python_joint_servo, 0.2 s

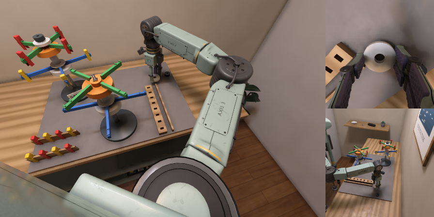R joints 16 96 -87 82 -85 93 -14, 757 253 53, 0 0 -100, 99 -16 0, 51. Torso joints 598. Base. Camera 226 24 538, 56 19 -81, 33 -95 0
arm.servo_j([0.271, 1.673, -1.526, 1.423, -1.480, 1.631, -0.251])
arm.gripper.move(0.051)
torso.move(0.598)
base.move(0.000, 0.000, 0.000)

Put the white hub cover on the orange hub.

arm.servo_j([0.272, 1.723, -1.481, 1.476, -1.430, 1.676, -0.191])
arm.gripper.move(0.042)
